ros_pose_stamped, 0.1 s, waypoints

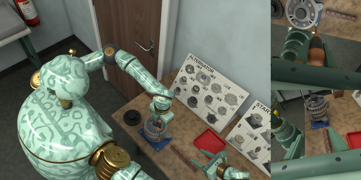R 395 -377 223, -2 88 -48, 100 2 -1, 60. L 355 -161 300, 0 0 -100, -2 -100 0, 29. Base. Camera -71 -521 1283, 38 47 -80, 76 -65 -3
right_pose: {position: {x: 0.3947, y: -0.3766, z: 0.2227}, orientation: {x: -0.604, y: -0.611, z: -0.357, w: 0.367}}
right_gripper: {position: 0.0598}
left_pose: {position: {x: 0.3547, y: -0.1613, z: 0.3003}, orientation: {x: 1.000, y: -0.009, z: -0.002, w: 0.000}}
left_gripper: {position: 0.0290}
base: {forward: 0.0000, left: 0.0000, turn_left: 0.000}

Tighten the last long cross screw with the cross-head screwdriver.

right_pose: {position: {x: 0.3947, y: -0.3764, z: 0.2228}, orientation: {x: -0.603, y: -0.611, z: -0.360, w: 0.366}}
left_pose: {position: {x: 0.3552, y: -0.1617, z: 0.3013}, orientation: {x: 1.000, y: -0.012, z: -0.002, w: 0.000}}
left_gripper: {position: 0.0001}
base: {forward: 0.0001, left: 0.0005, turn_left: -0.001}
